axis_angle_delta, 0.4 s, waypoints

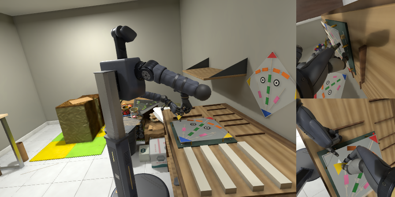R 341 -273 951, -55 16 -82, 79 -23 -57, 0, tips 15 40 124, 18 51 126, 7 45 63, -10 43 55, -22 42 51. L 451 -223 909, 54 -71 -46, 84 50 22, 0, tips 33 -78 95, 28 -144 96, 5 -41 64, -10 -37 61, -22 -37 55. Base. Camera -640 -823 1427, 71 65 -27, 65 -76 -11

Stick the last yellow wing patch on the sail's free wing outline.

right position: 0.0 0.1 -0.7; rotation: 0.35 0.94 -0.04 0.1; thumb: 0.2 0.8 -0.3; index: 0.1 -0.9 -0.3; middle: 0.0 0.0 0.0; ring: 0.0 -0.1 0.0; little: 0.1 -0.1 0.1
left position: 0.2 0.1 -0.2; rotation: 0.35 -0.94 -0.04 1.1; thumb: 0.0 0.0 0.0; index: -0.2 0.0 -0.1; middle: 0.0 0.0 0.0; ring: 0.0 0.0 0.0; little: 0.0 0.0 0.0
base: 0.0 0.0 0.0
